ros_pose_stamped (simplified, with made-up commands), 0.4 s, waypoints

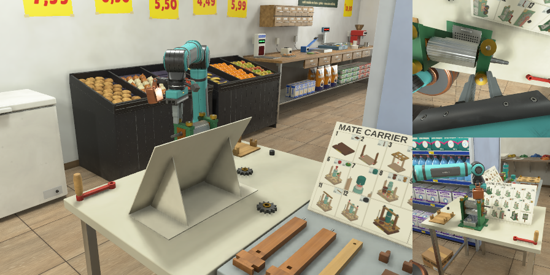R 639 -377 1033, 0 0 -100, 71 -71 0, 25. Base. Camera 1889 -863 1401, -85 42 -31, 44 90 0
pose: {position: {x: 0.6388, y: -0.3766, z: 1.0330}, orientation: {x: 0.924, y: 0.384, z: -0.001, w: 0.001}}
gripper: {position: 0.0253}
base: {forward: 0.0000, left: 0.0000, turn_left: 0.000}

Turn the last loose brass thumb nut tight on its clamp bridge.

pose: {position: {x: 0.6392, y: -0.3770, z: 1.0334}, orientation: {x: 0.945, y: 0.327, z: -0.001, w: 0.000}}
gripper: {position: 0.0000}
base: {forward: 0.0000, left: 0.0001, turn_left: 0.000}
